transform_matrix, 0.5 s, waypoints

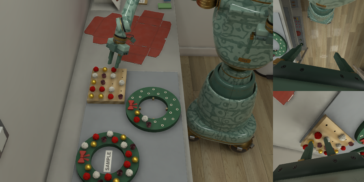R 350 -635 81, 39 -17 -90, 41 91 1, 37. L 348 28 311, 0 0 -100, 0 100 0, 110. Base. Camera 1392 -209 1105, -65 -19 -74, -28 96 0
right matrix: -0.824 0.409 0.392 0.350 0.374 0.912 -0.167 -0.635 -0.426 0.009 -0.905 0.081; gripper: 0.037
left matrix: -1.000 -0.001 -0.001 0.348 -0.001 1.000 0.001 0.028 0.001 0.001 -1.000 0.311; gripper: 0.110
base: 0.000 0.000 0.000

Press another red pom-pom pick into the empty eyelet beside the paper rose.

right matrix: -0.825 0.408 0.392 0.351 0.372 0.913 -0.167 -0.634 -0.426 0.008 -0.905 0.081
left matrix: -1.000 -0.001 0.000 0.348 -0.001 1.000 0.000 0.028 0.000 0.000 -1.000 0.311
